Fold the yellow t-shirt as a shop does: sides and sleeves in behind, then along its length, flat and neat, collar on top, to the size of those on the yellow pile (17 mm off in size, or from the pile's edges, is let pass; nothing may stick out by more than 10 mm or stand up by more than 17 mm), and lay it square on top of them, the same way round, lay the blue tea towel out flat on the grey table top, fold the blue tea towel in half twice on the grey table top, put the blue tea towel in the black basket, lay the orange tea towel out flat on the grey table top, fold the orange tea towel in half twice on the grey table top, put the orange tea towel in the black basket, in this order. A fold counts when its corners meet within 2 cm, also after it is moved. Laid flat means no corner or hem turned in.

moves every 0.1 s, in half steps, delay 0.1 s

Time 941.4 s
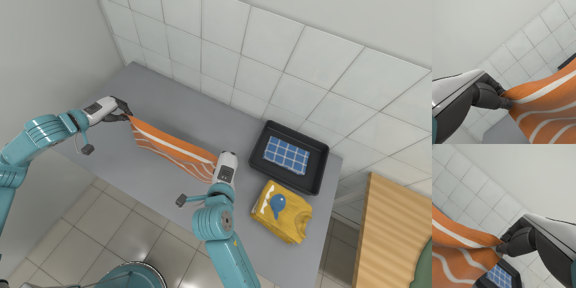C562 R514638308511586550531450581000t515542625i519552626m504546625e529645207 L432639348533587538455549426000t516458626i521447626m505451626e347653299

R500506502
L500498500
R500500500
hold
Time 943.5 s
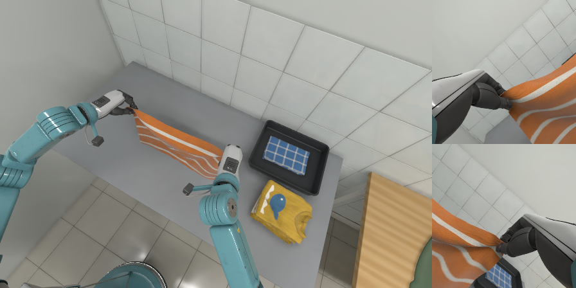C562 R519641315512587547533451581000t515542625i519552626m504546625e527646211 L435641356530587539455549425000t516458626i521447626m505451626e352652299

R517508525498502498500 L510508528
R516508527 L510508526500498502500
R514508526498502500500 L510508528
R515508524 L510506528
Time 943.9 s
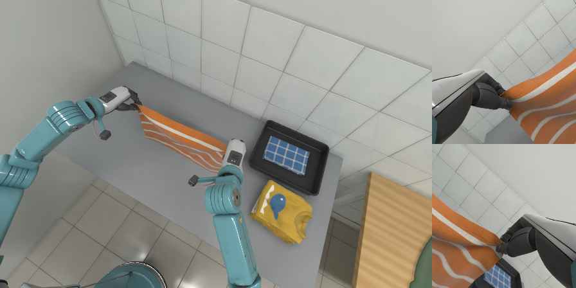C562 R522642320514588546533452581000t515542625i519552626m504546625e524646215 L437643362528588539455548424000t516458626i521447626m505451626e356652299

R515506524498500500500 L510508526500500502500
R515506522 L511508524
R513506520498502498500 L509506522500498502500
R510506514 L506504517
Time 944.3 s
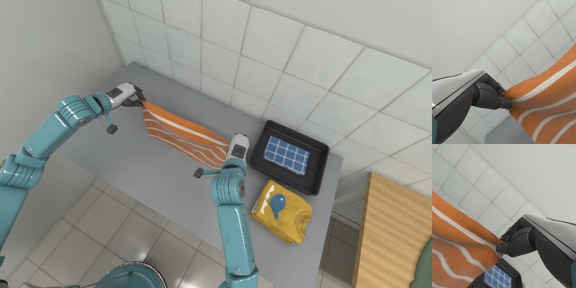C562 R525644325514588545533453582000t515542625i519552626m504546625e521646218 L440644367527588538455547424000t516458626i521447626m505451626e361651299

R505502509 L503500508
L501500504
hold
hold
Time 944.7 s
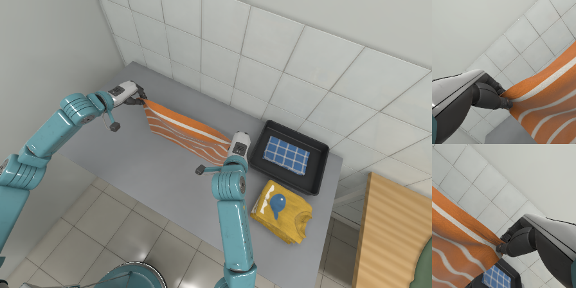C562 R526645327515588544534453582000t515542625i519552626m504546625e520646220 L440645369526588538455547424000t516458626i521447626m505451626e363650299

hold
hold
hold
hold
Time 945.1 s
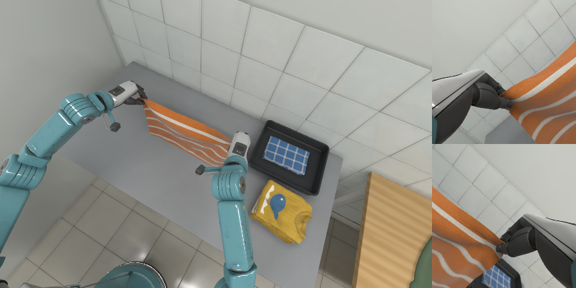C562 R526645327515588544534453582000t515542625i519552626m504546625e520646220 L440645369526588539455547424000t516458626i521447626m505451626e363650299

hold
hold
hold
hold
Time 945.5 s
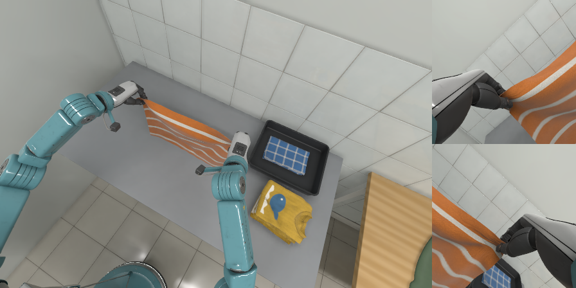C562 R526645327515588544534453582000t515542625i519552626m504546625e520646220 L440645369526588538455547424000t516458626i521447626m505451626e363650299

hold
hold
hold
hold
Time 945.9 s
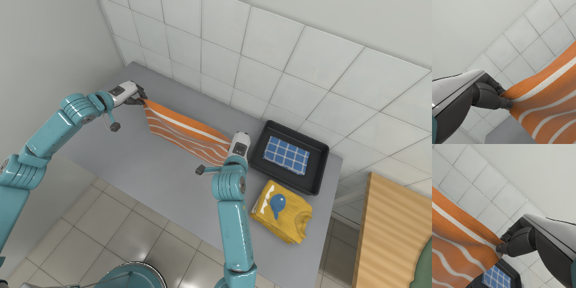C562 R526645327515588544534453582000t515542625i519552626m504546625e520646220 L440645369526588538455547424000t516458626i521447626m505451626e363650299

hold
hold
hold
hold
hold
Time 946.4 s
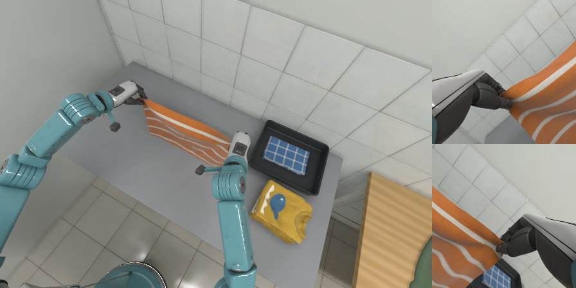C562 R526645327515588544534453582000t515542625i519552626m504546625e520646220 L440645369526588539455547424000t516458626i521447626m505451626e363650299

R502500500 L498500500
R502500498
R502500498 L498500502
R502500498 L498500502e494494501
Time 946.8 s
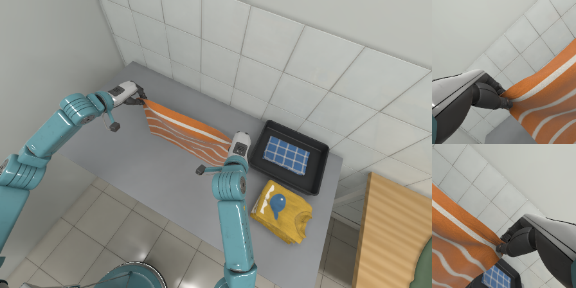C562 R527645327515588544534453582000t515542625i519552626m504546625e520646220 L440645369526588539455547424000t516458626i521447626m505451626e363650299

Re503494496 L498498502
R502498498 L496500501
hold
R502502498 L498500500
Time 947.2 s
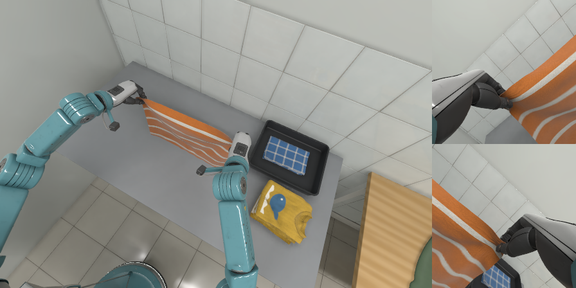C562 R527644326515588545533453582000t515542625i519552626m504546625e521645219 L439645370527588539455547424000t516458626i521447626m505451626e362649299

L500500502
R502500500 L498500502
R502500498
R502500498 L498500502
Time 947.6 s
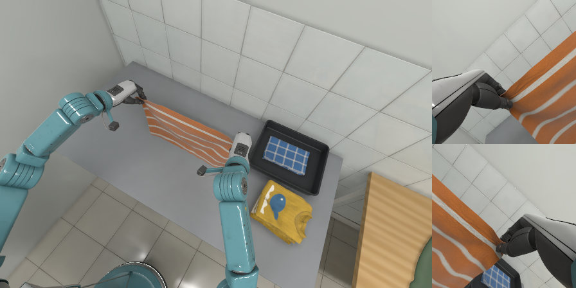C562 R528645326515588544534453582000t515542625i519552626m504546625e521645219 L439645370527588539455547424000t516458626i521447626m505451626e362649299

L498500502
R502500498
L498500500
hold
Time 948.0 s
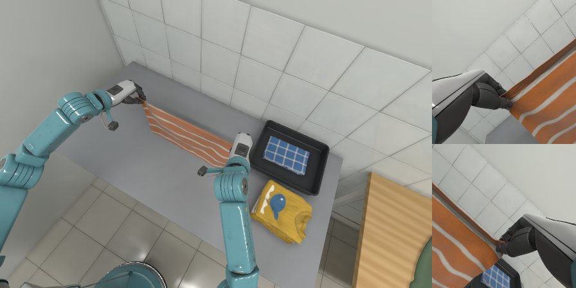C562 R528645326515588545534453582000t515542625i519552626m504546625e521645219 L439645370527588538455547424000t516458626i521447626m505451626e361649299

hold
hold
hold
hold
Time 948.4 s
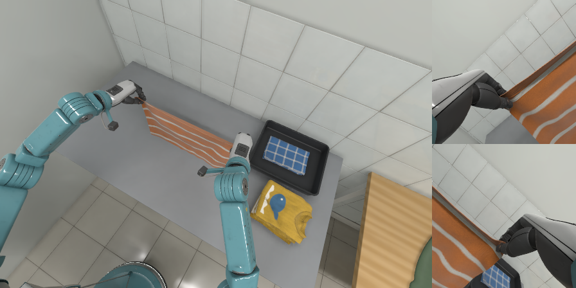C562 R528645326515588544534453582000t515542625i519552626m504546625e521645219 L439645370527588538455547424000t516458626i521447626m505451626e361649299

hold
hold
hold
hold
R502500502 L500500502
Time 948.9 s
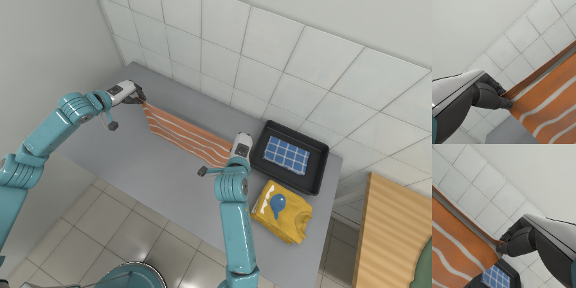C562 R528645326515588544534453582000t515542625i519552626m504546625e521645219 L439645370526588538455547424000t516458626i521447626m505451626e361649299

L502502502
R501500504 L501502504
R503502507 L503504507
R505504509502500500500 L505506509502500498500
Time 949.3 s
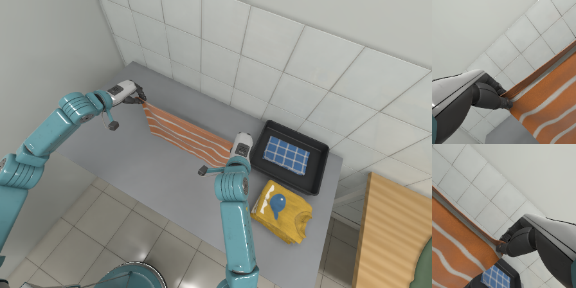C562 R528645326515588544534453582000t515542625i519552626m504546625e521645219 L439645370526588538455547424000t516458626i521447626m505451626e362649299

R504506511 L506508511
R506506513502500498500 L506510515
R508508515502500498500 L508512517502500498500
R510512516502500498500 L509516520
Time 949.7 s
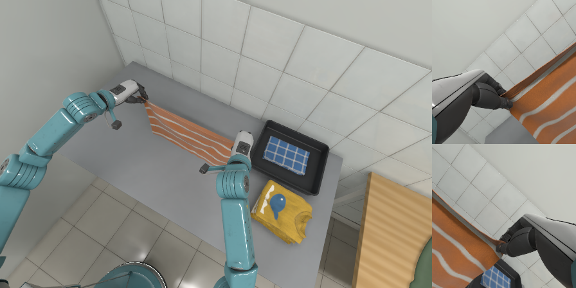C562 R529646329515588546533452581000t515542625i519552626m504546625e519646221 L440646373527588539456548424000t516458626i521447626m505451626e363650299

R510514518504500499500 L509520520504500499500
R508516517504500499500 L509522520504500499500
R508520515504500499500 L510524518505500497500
R506522513504500499500 L508528515505500497500
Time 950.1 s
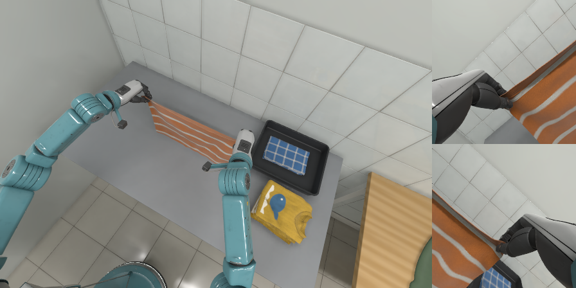C562 R531649332515587548533450580000t515542625i519552626m504546625e518647223 L442650377528587541456550425000t516458626i521447626m505451626e366652299

R505526509504500499500 L504530511504500499500
R502530502504500499500 L501534504504500499500
R500534498504500499500 L500536500505500497500
R499536496505500497500 L499540496505500497500
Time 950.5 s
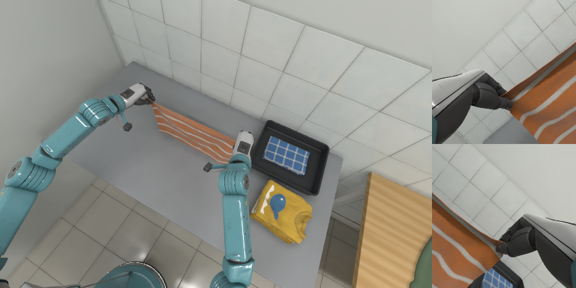C562 R532654335516585550532447579000t515542625i519552626m504546625e519651223 L443657380530585544457553427000t516458626i521447626m505451626e366656299

R497540493505500497500 L497540495
R496540489504500499500 L495540493502500498500
R494536487 L495534491502500498500
R492532485502500500500e515518478 L492532485502500498500
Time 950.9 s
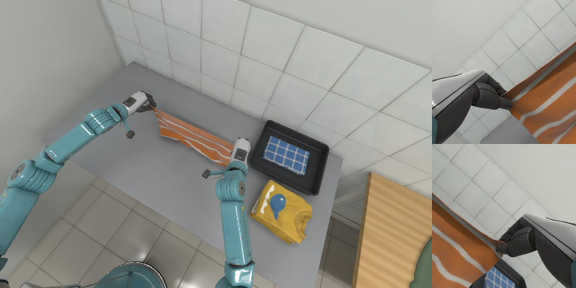C562 R531662333518583553531444577000t515541625i519552626m504546625e522658219 L443665379531583546458556428000t516458626i521447626m505451626e362663299

R489530480502500498500 L489530480502500498500
R488530474502500498500 L487530476502500498500
R486530472 L486528474502500498500e466522497
R486528470502500500500 L486528470e464520495
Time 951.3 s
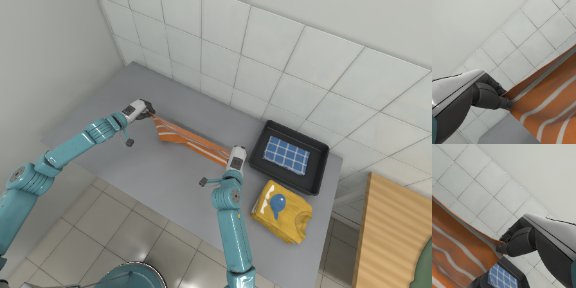C562 R529669329518582555531442576000t515541625i519552626m504546625e526662214 L441672375532582548459558429000t516458626i521447626m505451626e356670299

R485526467 L485528467502500498500
R485528467502500498500 L483528467
R485528467 L482526469502500500500
R485528467502500500500 L484526469502500500500
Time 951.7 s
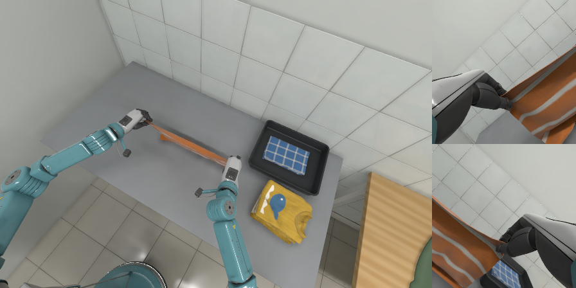C562 R526675322519581556531441575000t515541625i519552626m504546625e529667208 L438678368533580549460559430000t516459626i521447626m505451626e348675297

R486528470502500500500 L486528472502500498500
R486528472502500498500 L486528472
R486528472502500498500 L486528474502500498500
R486528472502500498500 L488526474
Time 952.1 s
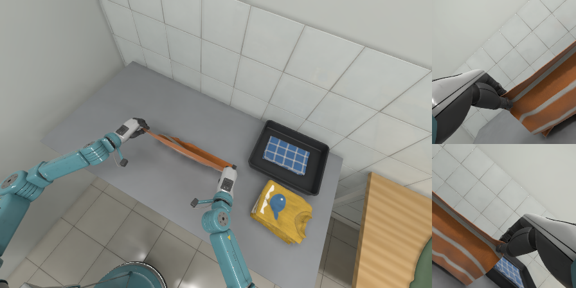C562 R523680317519580557531440574000t515541625i519552626m504546625e531672202 L435683362534579551460561431000t516459626i521447626m505451626e342680295

R488526474 L487526476502500500500
R492516485 L492516485
R497506495 L497506493
hold
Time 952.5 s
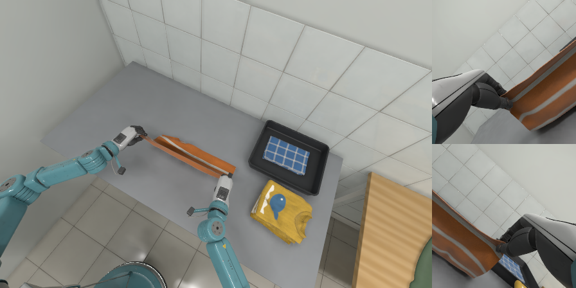C562 R520686311520579558530438573000t515541625i519552626m504546625e532675198 L432688357534578552460562432000t516459626i521447626m505451626e338684293

R500500500
hold
R500502498 L498502500
R494512489502500500500e504502488 L494510489500500498500
R489522478e505508479 L489520478502500498500
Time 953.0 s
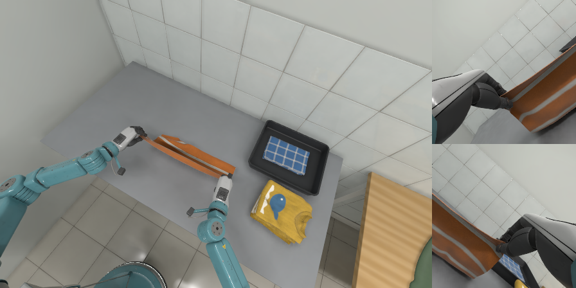C562 R520686311520579558530439573000t515541625i519552626m504546625e532675198 L432688357534579552460562432000t516459626i521447626m505451626e338684293

R486526472502500498500e506514475 L488526472
R486528470502500498500 L488528474502500498500
R486528472502500498500 L486528474502500498500e476512486
R486528472502500498500 L486526474502500498500
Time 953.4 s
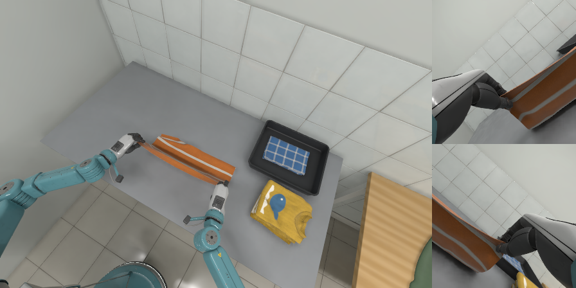C562 R517692304520577560530437572000t515541625i519552626m504546625e533678193 L429694351535577553461564433000t516459626i521447626m505451626e334688290

R486528472502500498500 L486524474502500498500
R488528472502500500500 L488528474502500498500
R488526472504500501500 L488526474
R486528472 L486526474502500498500
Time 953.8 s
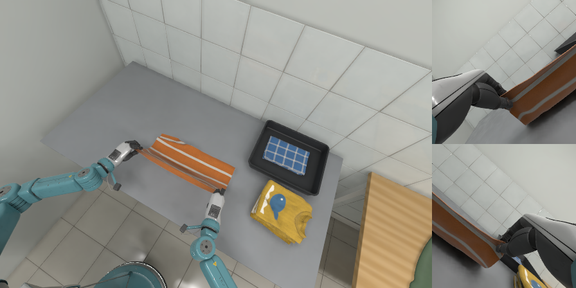C562 R515697299521576561529435571000t515541625i519552626m504546625e533681188 L427699346536576554462565434000t516459626i521447626m505451626e329691287

R486528472502500498500 L486526474504500499500
R486528472502500498500 L488526474
R486528472502500498500 L488524474502500498500
R486528472502500498500 L487526476502500498500
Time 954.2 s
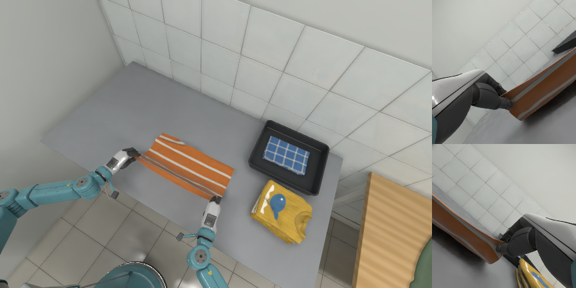C562 R511703292522574563529433569000t515541625i519552626m504546625e533685183 L424705339537574556463567436000t516459626i521447626m505451626e325695283

R486528472502500498500e501508480 L488526474502500498500
R486528472504500499500 L488526474504500499500
R486526474 L486524474e480508483
R486526472502500498500 L486524474502500498500e482504485
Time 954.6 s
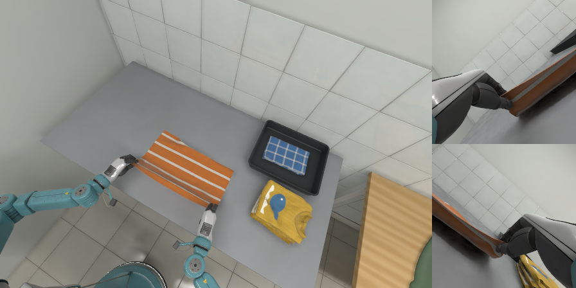C562 R508709286522573565528431567000t515541625i519552626m504546625e533687178 L421711334538572558464569437000t516459626i521447626m505452626e322698279

R486526472502500498500 L488524474502500498500
R486526472502500498500 L487522476502500498500
R488522474 L487520476
R488520474502500500500 L487518476502500500500
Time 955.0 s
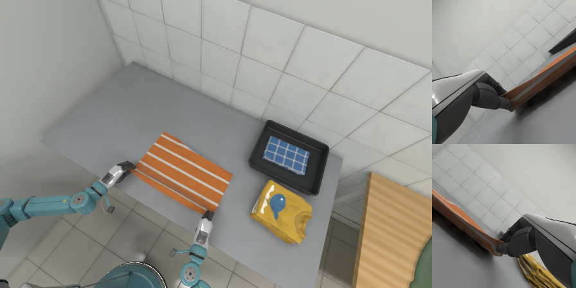C562 R505715281523571566527430566000t515541625i519552626m504546625e532690174 L418715328539571559465570439000t516459626i521447626m505452626e318700275

R489518476502500500500 L489516478502500500500
R489516478 L491514480
R491514480502500498500 L490512482
R490512482 L492510485502500498500
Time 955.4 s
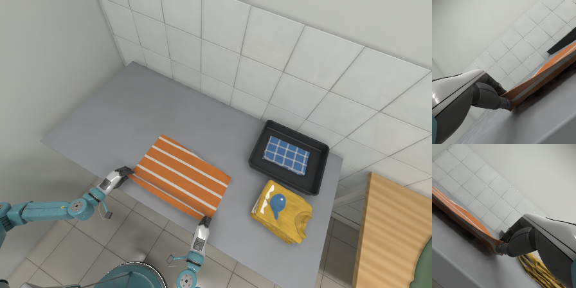C562 R503718276523570567527429565000t515541625i519552626m504546625e531692170 L416718324539570560465571439000t516459626i521447626m505452626e316701272

R492510485 L494508487
R494508489 L494508489
R497506492 L495504491
R497504493 L497504493
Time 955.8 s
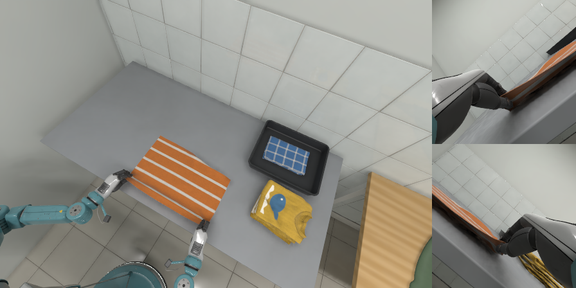C562 R501720273524570568526428564000t515541625i519552626m504546625e530693168 L414720321539569560465572440000t516459626i520447626m505452626e314702269

R499504496
R498502498
hold
hold
hold
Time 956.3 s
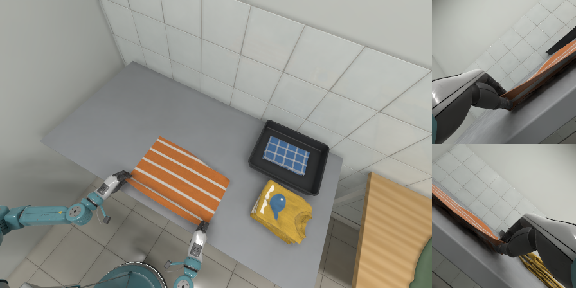C562 R501721272524570568526428565000t515541625i519552626m504546625e530693168 L414721321539569560465572440000t516459626i520447626m505452626e313702269

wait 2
R502498500 L500498500
R504494503 L500496502498500502500
R503492505498500502500 L501492504
R503490507496500501500 L503488507495500503500
R505486509494500501500 L505486507493500503500
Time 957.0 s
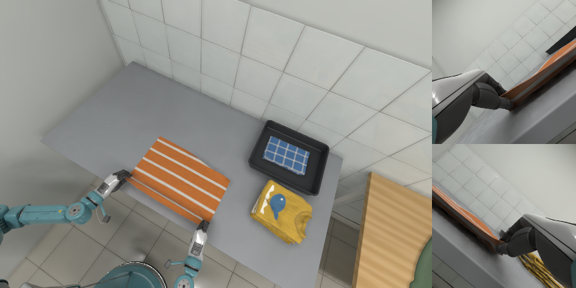C562 R501720273523571567527429565000t515541625i519552626m504546625e530692168 L414719321539571559464571439000t516459626i520447626m505452626e314702270

R506480513492500503500e510482516 L504482511493500503500
R508478513491500505500e510480518 L504480513493500505500
R508474513489500504500e508480515 L506476513491500507500
R508470515489500504500e508480517 L506472511489500506500
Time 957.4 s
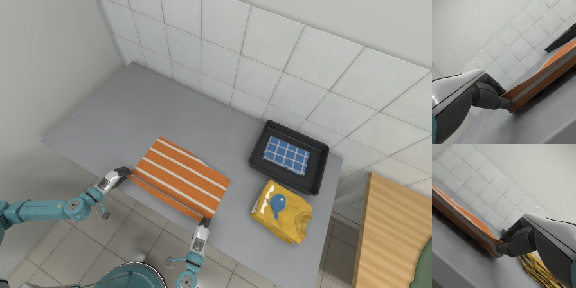C562 R502716275522574563528433569000t515541625i519552626m504546625e532689171 L415716323537574556463567436000t516459626i521447626m505452626e315699273

R508466515489500504500e507478521 L506468513489500506500
R508466515487500504500e509476524 L506468515487500506500
R508464515485500506500 L506466513487500508500
R506462513485500506500 L506464511487500508500
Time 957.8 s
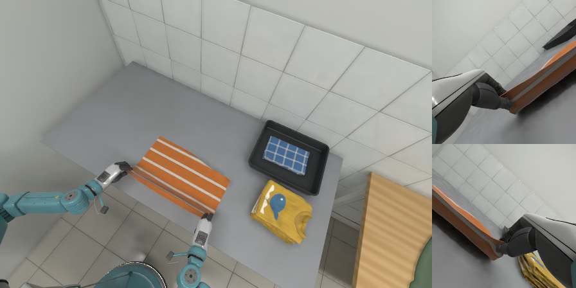C562 R504709278519581555531442575000t515541625i519552626m504546625e534685175 L417709326532581548459558430000t516459626i521447626m505451626e318695278

R504462511485502506500 L505462509487500508500
R505462509485502506500 L503464508487500508500e514468526
R503460507487500506500 L503464507487500508500
R503460505487500506500 L501462504487500508500
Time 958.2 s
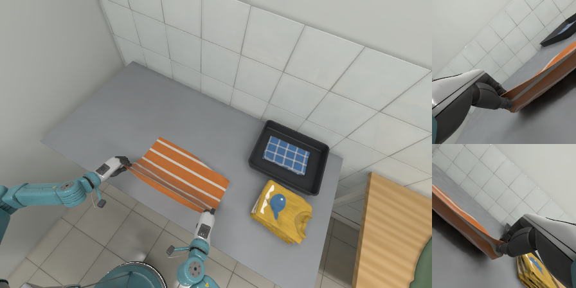C562 R505701280515588546534452581000t515542625i519552626m504546625e535680180 L417702327527588540456548424000t517458626i521447626m505451626e321689284

R502460502487500504500 L500462500487500508500
R500460500487500504500 L500462498489500506500
R498458498487500506500 L498460498489500506500
R499456496487500506500 L497458495489500506500
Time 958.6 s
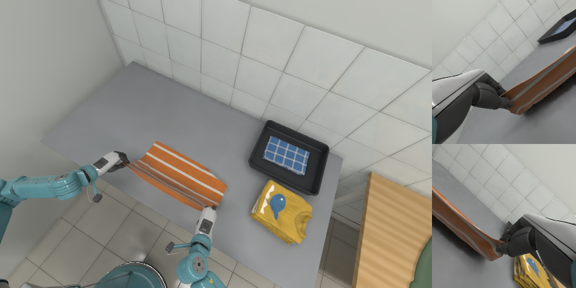C562 R505692280512592537535461585000t515542625i519553626m504546625e536674184 L417694327522592532454539420000t517458626i521447626m505451626e325684288

R499456496487500504500 L497456493489500506500
R497456493487500504500e501468518 L497456493489500506500
R495456491487500504500e502466516 L495458491489500506500
R496456489487500504500 L496458489489500506500
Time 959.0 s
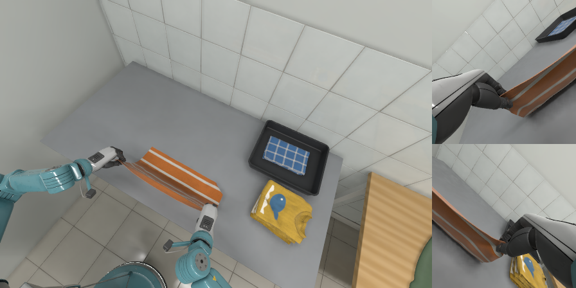C562 R504683278508595529536470588000t515542625i519553626m504546625e536668188 L417685325518595524452530418000t517458626i521447626m505451626e329678292

R496458489489500504500 L494460489489500506500
R495462491489500504500 L494462489489500506500
R495476493492500503500 L497476492493500505500
hold
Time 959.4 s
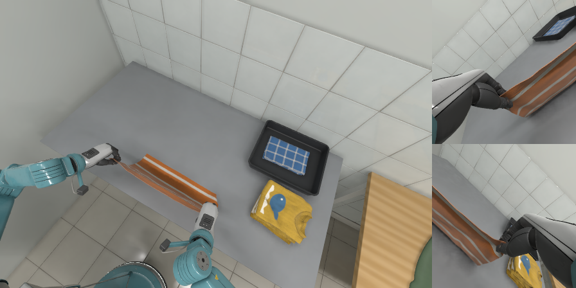C562 R503675276505598521537479590000t515542625i519553626m504546625e536663192 L415677322514598516451521416000t517458626i521447626m505451626e333672295

hold
hold
hold
hold
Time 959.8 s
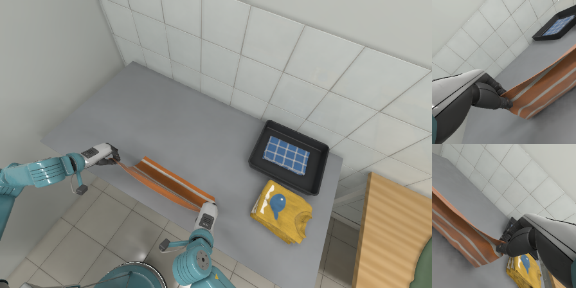C562 R503674276505598520537480591000t515542625i519553626m504546625e536662193 L415677322513598516451520415000t517458626i521447626m505451626e334672295

L500500502
hold
hold
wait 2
R499484496495500503500 L497486495493500503500
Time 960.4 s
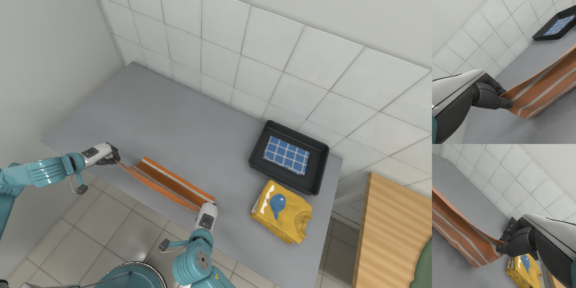C562 R503674276505598520537480591000t515542625i519553626m504546625e536662193 L415677323513598516451520415000t517458626i521447626m505451626e334672295

R496470489491500505500 L494472489489500504500
R494464487487500504500 L492466485489500506500
R494468485487500504500 L492470485489500508500e511468508
R492470485487500506500 L492472483487500508500e505460507
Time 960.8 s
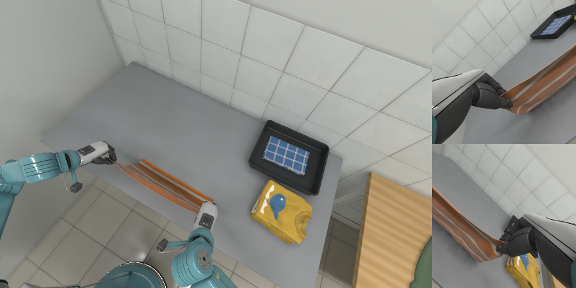C562 R502669273502599513537487592000t515542625i519553626m504546625e535659195 L414671320509599509450513414000t517458626i521447626m505451626e336668296

R491470480485500506500 L491472478487500508500e501456504
R489470476485500506500 L487472476487500508500e498454502
R486472474485500506500e495466505 L486472474487500508500e494454499
R486474472485500506500e498458498 L484476469487500508500e494456497
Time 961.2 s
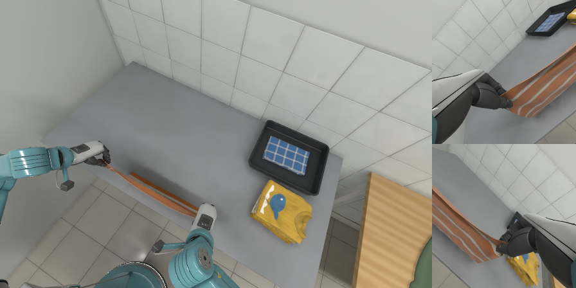C562 R500663269498600504538497593000t515542625i519553626m504546625e534654198 L412666316504600501450503414000t517458626i521447626m505451626e337659297

R486476470485500506500e497456492 L484478469485500508500e492458497
R486482470485502506500e497462492 L484482471485500508500e493460495
R486486472485500506500e497466492 L486486472487500508500e493466495
R488496474485500506500e499476492 L488496474487500508500e493476495
